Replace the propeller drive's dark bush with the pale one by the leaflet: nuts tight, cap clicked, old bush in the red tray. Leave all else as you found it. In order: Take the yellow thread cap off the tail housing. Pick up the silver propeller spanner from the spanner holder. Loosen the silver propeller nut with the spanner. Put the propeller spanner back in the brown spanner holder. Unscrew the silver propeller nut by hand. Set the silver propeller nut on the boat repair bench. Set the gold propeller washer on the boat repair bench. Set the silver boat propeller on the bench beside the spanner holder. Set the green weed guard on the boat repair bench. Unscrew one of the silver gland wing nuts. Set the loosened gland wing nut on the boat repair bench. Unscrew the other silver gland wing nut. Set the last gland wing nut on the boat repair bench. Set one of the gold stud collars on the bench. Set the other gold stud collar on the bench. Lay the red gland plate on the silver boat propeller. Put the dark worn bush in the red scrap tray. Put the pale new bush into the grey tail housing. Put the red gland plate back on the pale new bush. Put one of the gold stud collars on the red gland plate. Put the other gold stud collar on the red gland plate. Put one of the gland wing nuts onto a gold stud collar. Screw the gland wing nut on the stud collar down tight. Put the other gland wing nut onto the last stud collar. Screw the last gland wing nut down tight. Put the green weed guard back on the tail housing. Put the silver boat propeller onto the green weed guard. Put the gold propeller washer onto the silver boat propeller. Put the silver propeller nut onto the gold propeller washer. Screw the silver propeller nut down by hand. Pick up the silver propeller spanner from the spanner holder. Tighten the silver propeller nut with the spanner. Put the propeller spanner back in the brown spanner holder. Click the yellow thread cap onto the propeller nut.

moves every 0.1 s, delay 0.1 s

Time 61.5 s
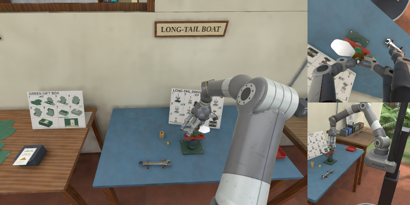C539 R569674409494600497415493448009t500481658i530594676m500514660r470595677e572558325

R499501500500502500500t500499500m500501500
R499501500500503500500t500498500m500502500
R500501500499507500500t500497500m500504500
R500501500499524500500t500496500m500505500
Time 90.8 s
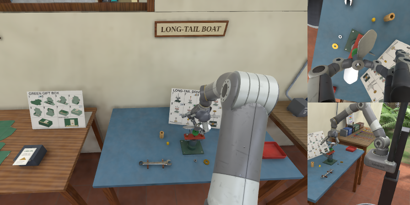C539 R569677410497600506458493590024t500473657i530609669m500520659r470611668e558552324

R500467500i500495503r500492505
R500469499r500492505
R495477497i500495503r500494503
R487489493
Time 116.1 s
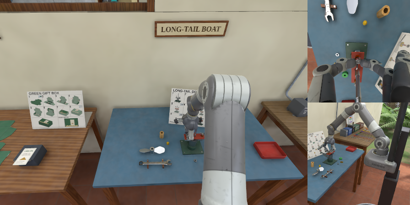C539 R556693409500600507495493600008t500481658i530613666m500513660r470618662e549557331

R500480496500497500500i500499501r500492505
R500485489500494500500i500499500r500492505
R500495481500490500500t500504498r500492505
R500503477500486500500r500492505
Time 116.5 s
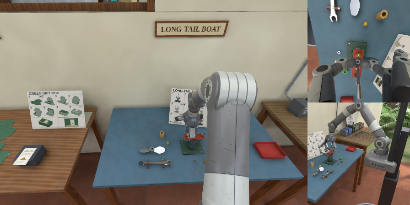C539 R556686408499600507491493599008t500481658i530607671m500512660r470610668e549553327

R499508477500484500500i500503498r500492505
R499511478500483500500r500492504
R499513478499482500500
R500513480499483500500
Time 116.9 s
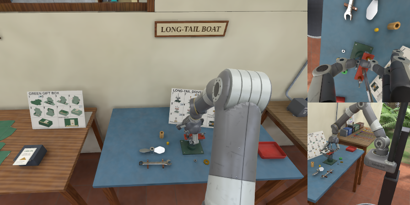C539 R556689397498600507466493594008t500481658i530604673m500512660r470599674e552549323

R500513481500483500500r500497501
R500516482500483500500
R500519482500483500500
R499524483500483501500
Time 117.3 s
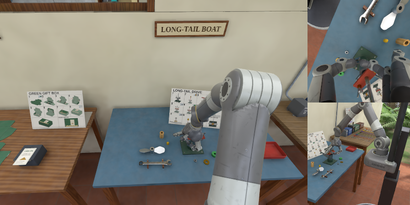C539 R556695388496600506442493581008t500481658i530605672m500512660r470595676e557549322

R500530484500485500500
R500538486500491500500
R499544488
R500543492
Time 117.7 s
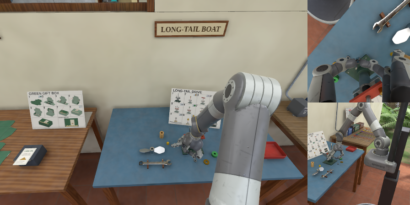C539 R556709381495600505426493567008t500481658i530605672m500512660r470594676e561555327

R500537496
R500528498
R500519499
R500512500
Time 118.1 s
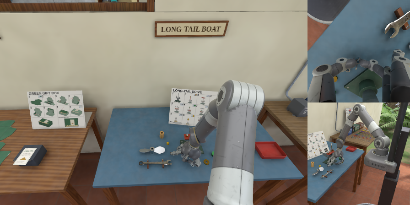C539 R556725379495600504426493567008t500481658i530605672m500512660r470594676e562566336

R500507500
R500503500
hold
hold
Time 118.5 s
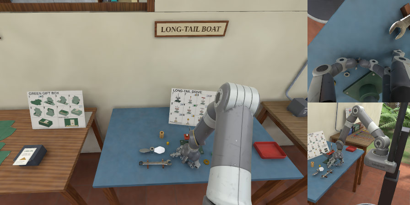C539 R556729379495600505426493567008t500481658i530605672m500512660r470595676e562568338

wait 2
Rt500502499i500502499m500497499
Rt500501500i500501500m500499500
R500499500t500498500m500502500
R500498500t500497500i500499500m500503500
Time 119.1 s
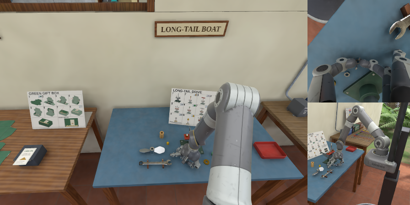C539 R556729379494600505426492567008t500481658i530606672m500512660r470595676e563568338

R500493500t500495500m500505500
R500486500t500491500i500508495m500511500r500511494
R500475500t500484502i500512492m500518500r500520489
R500464500t500482507i500520486m500524510r500520489
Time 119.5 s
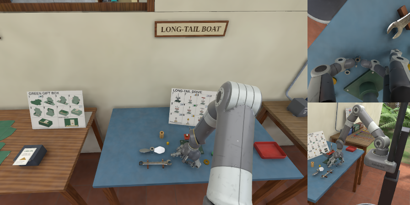C539 R556726379495600505426493567017t500477658i530601675m500517660r470596675e562566336

R500455500t500477517i500513491m500524517r500515490
R500450499t500484516r500512491
R500447500i500506495r500509493
R500447500i500507494m500501503r500507494
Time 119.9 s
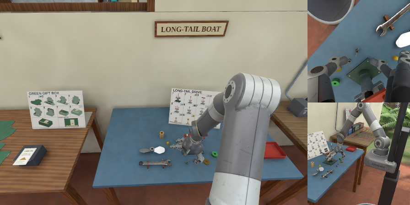C539 R556707379495600506426492567068t500454672i530617663m500545675r470618663e561553324

R500449500m500500501
R501453501499501500500
R503461507499504500500r500504497
R507469514499507500500t500501499i500501499
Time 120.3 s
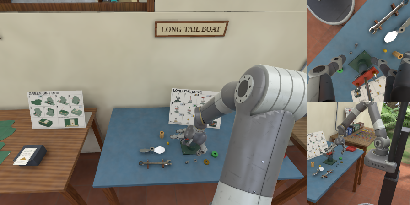C539 R556684379495600506427493568073t500450677i530624658m500547678r470621660e558541309

R513474525498510500500r500503497
R519476534498513500500
R522479541498515499500
R522482543499517499500
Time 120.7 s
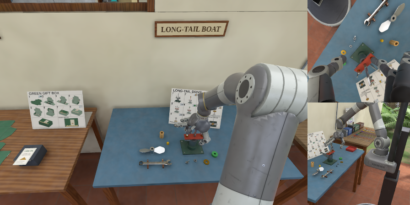C539 R561672389496600505437494578072t500451676i530623658m500547678r470625657e557541309

R522485542499518499500i500502498
R522488541499517499500
R521492538499515499500
R518497535499514499500
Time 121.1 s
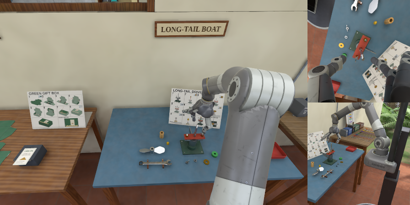C539 R570665405498600503457497590072t500451676i530623658m500547678r470625657e559548320

R517504531500512499500
R515511527500511499500
R512518522500510500500
R509524518500509500500
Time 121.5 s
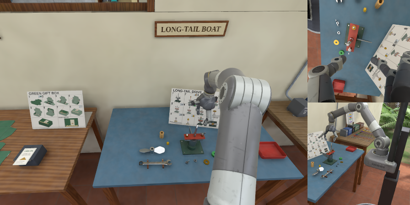C539 R578666421500600501479499598072t500451676i530623659m500547678r470625657e560559331

R506529512500508500500
R504530507500507499500
R502524503501505499500
R500515501501502500500
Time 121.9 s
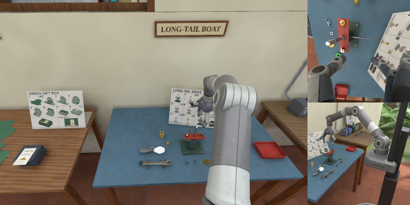C539 R581676427499600499491501600072t500451676i530623659m500547678r470625657e561570339

R500507500
R500503500
R500501500
R500500499500501500500
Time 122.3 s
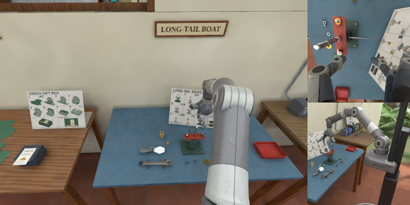C539 R581682428500600500494500600072t500451676i530623659m500547678r470625657e562572340

hold
hold
hold
R500505500
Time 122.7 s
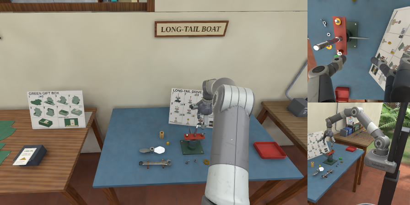C539 R581682427500600500495500600072t500451676i530623659m500547678r470625657e562571340

R500510500
R501513500
R501513501
R500512500
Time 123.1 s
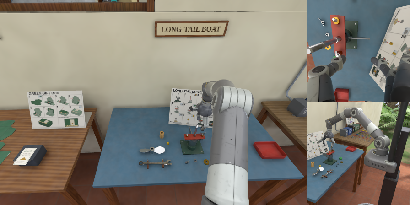C539 R582687428500600500495500600072t500451676i530623659m500547678r470625657e562573341

R498509499
R492504496
R486501492
R487499487
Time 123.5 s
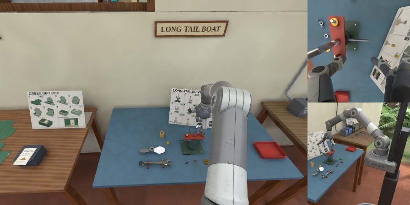C539 R579690426500600500495500600072t500451676i530623659m500547678r470625657e562574342

R492500483
R500500480
R508500481t500497500
R515500486
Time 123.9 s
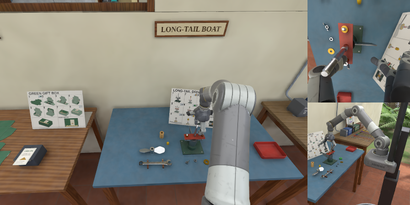C539 R577690419500600500495500600070t500453676i530623659m500547678r470625657e560568338

R519500492t500496500
R520499500
R520499508
R515500515
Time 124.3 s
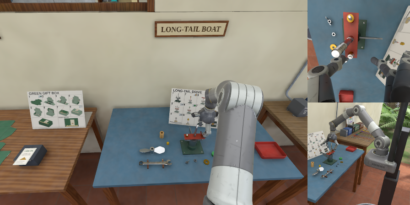C539 R583690417500600500495500600073t500450676i530623659m500547678r470625657e564567337

R507500519
R497500520t500502500
R490500518t500503500
R484499512t500505500
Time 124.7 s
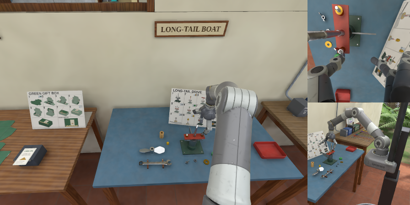C539 R587690424499600499495500600076t500447676i530623659m500547678r470625657e565573340

R480499505
R476500498t500505500
R479500491t500504500
R486500483t500502501
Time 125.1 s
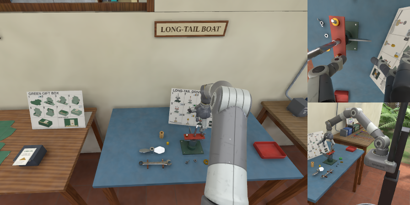C539 R579690426500600500494500600070t500453676i530623659m500547678r470625657e561574342

R495500479t500499501
R504500480
R511500483t500495500
R518500489t500495500
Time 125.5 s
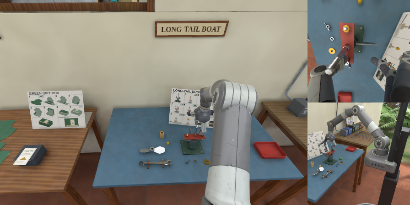C539 R578690418500600500495500600068t500456676i530623659m500547678r470625657e561567338

R521499496t500494500
R521500504
R518500511t500497500
R511500517
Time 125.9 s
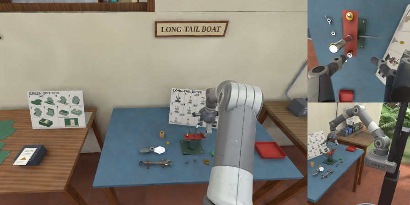C539 R586689418500600500495500600074t500449676i530623659m500547678r470625657e564567337

R503500519
R494499519t500502500
R486499516t500503500
R481500509t500505500
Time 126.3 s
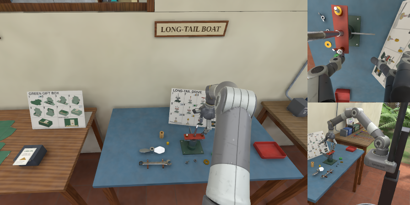C539 R586689426500600500495500600076t500447676i530623659m500547678r470625657e564574341

R478500502
R476500494t500504499
R481500487t500503499
R491500481
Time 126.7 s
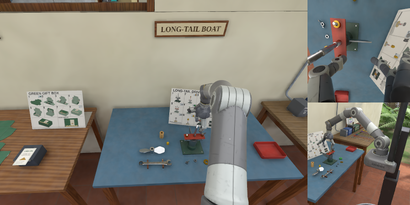C539 R578689425500600500494500600070t500454676i530623659m500547678r470625657e561573341

R499500479t500498500
R507500481t500497501
R515500485t500496501
R520500492t500495501
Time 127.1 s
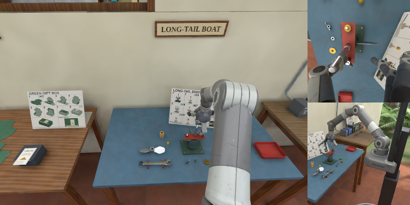C539 R578689418500600500495500600069t500455675i530623659m500547678r470625657e561567337

R521500499t500495501
R519500508
R515500515t500498500
R507500518
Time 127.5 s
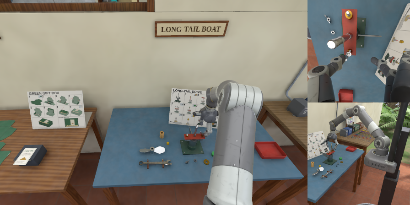C539 R586689419500600500495500600075t500449676i530623659m500547678r470625657e564568337

R499500519
R489499517t500503500
R483499513t500504500
R480500506t500505499
